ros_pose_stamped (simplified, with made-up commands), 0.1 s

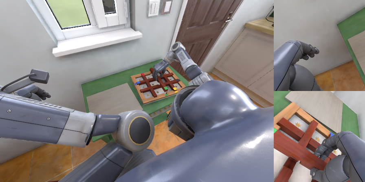R 438 -499 843, 0 3 -100, 25 97 3, 18, tips 15 30 124, 24 64 125, 7 63 125, -10 42 56, -22 42 51. L 419 118 1061, 0 0 -100, -100 0 0, 96, tips 15 12 123, 21 -106 124, 4 -106 125, -13 -107 122, -28 -104 102. Base. Camera 94 -47 1370, 50 -36 -79, -58 -81 0
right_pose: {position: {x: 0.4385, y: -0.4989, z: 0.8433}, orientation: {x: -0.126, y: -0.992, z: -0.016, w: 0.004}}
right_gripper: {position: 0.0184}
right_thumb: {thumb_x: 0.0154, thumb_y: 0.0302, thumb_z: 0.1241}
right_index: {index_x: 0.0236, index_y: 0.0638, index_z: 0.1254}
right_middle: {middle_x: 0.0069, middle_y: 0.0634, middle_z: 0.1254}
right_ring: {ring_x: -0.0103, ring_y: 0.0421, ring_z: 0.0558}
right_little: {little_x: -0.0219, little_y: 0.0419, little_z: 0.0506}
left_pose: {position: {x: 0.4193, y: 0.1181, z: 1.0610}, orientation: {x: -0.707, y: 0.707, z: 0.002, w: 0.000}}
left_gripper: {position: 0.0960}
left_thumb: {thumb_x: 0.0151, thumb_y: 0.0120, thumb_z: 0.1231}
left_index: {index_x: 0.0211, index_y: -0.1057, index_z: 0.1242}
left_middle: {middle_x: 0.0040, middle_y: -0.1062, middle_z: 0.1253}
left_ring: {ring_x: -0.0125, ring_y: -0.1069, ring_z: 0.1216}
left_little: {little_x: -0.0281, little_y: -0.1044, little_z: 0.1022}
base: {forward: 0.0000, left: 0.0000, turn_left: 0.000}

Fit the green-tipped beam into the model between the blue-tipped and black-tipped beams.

right_pose: {position: {x: 0.4384, y: -0.5089, z: 0.8262}, orientation: {x: -0.125, y: -0.992, z: -0.013, w: 0.004}}
right_gripper: {position: 0.0035}
right_thumb: {thumb_x: 0.0170, thumb_y: 0.0460, thumb_z: 0.1195}
right_index: {index_x: 0.0221, index_y: 0.0561, index_z: 0.1234}
right_middle: {middle_x: 0.0063, middle_y: 0.0545, middle_z: 0.1220}
right_ring: {ring_x: -0.0105, ring_y: 0.0423, ring_z: 0.0556}
right_little: {little_x: -0.0214, little_y: 0.0419, little_z: 0.0504}
left_pose: {position: {x: 0.4191, y: 0.1183, z: 1.0611}, orientation: {x: -0.707, y: 0.707, z: 0.002, w: 0.000}}
base: {forward: -0.0001, left: 0.0000, turn_left: 0.000}
